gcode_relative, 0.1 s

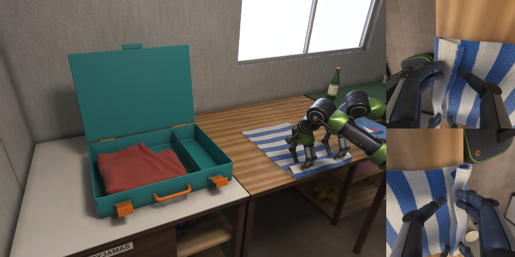R 552 144 35, -16 5 -99, -94 29 16, 18, tips 0 -18 145, 12 18 146, -12 17 146. L 607 305 35, -15 4 -99, 94 -30 -15, 26, tips 0 22 145, 12 -21 147, -12 -21 147. Base. Camera 252 1156 620, 68 -58 -46, -65 -76 -1

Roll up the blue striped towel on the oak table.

T1 G91 G1 X-0.8 Y0.3 Z0.5 A0.2 B0.5 C0.0 S17.4
T2 G91 G1 X0.2 Y-0.1 Z0.9 A-0.1 B0.3 C0.0 S31.9
T2 M100 (thumb) 0.0 1.1 0.0
T2 M100 (index) 0.0 -1.3 0.0
T2 M100 (middle) 0.0 -1.1 0.0
